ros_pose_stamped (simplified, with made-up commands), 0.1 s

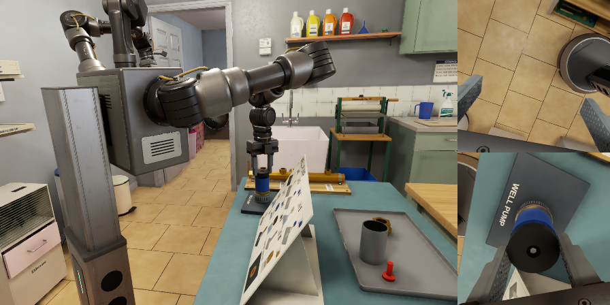R 447 -190 140, -1 0 -100, 93 -37 -1, 52. L 378 435 461, 14 -14 -98, -72 -70 0, 110. Base. Camera -309 -820 490, 66 71 -27, 73 -69 -3
right_pose: {position: {x: 0.4474, y: -0.1902, z: 0.1397}, orientation: {x: -0.828, y: -0.561, z: 0.003, w: 0.002}}
right_gripper: {position: 0.0522}
left_pose: {position: {x: 0.3778, y: 0.4345, z: 0.4615}, orientation: {x: 0.917, y: -0.386, z: 0.092, w: 0.038}}
left_gripper: {position: 0.1100}
base: {forward: 0.0000, left: 0.0000, turn_left: 0.000}

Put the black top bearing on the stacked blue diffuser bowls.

right_pose: {position: {x: 0.4475, y: -0.1900, z: 0.1317}, orientation: {x: -0.828, y: -0.560, z: 0.003, w: 0.002}}
right_gripper: {position: 0.0476}
left_pose: {position: {x: 0.3777, y: 0.4343, z: 0.4616}, orientation: {x: 0.917, y: -0.386, z: 0.092, w: 0.038}}
base: {forward: 0.0002, left: 0.0000, turn_left: 0.000}
